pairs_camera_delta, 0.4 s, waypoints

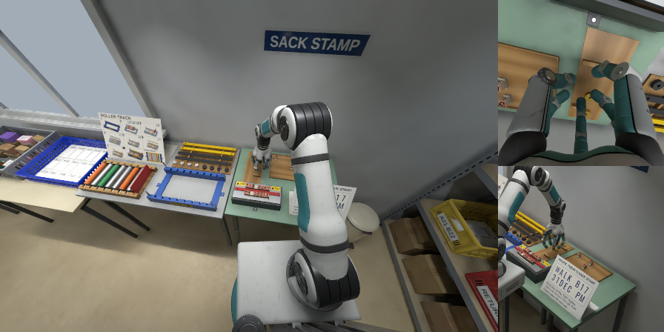R 72 -7 983, 0 63 78, -64 -60 49, 35, tips 0 -27 147, 39 -13 147, 15 20 147, -14 20 147, -27 -9 147. Base. Camera 851, 0 -62 -78

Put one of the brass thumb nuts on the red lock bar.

position x=-26 y=-85 z=+122 rotation rx=+0.4 ry=-13.4 rz=-16.7 grip=-1 thumb thumb_x=+0 thumb_y=+0 thumb_z=+0 index index_x=+0 index_y=+0 index_z=+0 middle middle_x=+0 middle_y=+0 middle_z=+0 ring ring_x=+0 ring_y=+0 ring_z=+0 little little_x=+0 little_y=+0 little_z=+0 | base forward=+0 left=+0 turn_left=+0.0
